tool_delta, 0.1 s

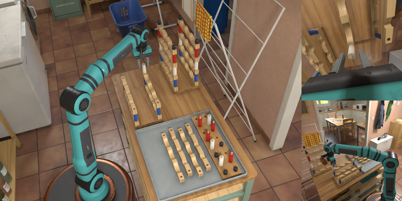R -149 1247 1536, 0 100 0, -96 0 -28, 42. Base. Camera 2300, -6 71 70, 100 8 0

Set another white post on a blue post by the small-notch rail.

R502499460 B500500500
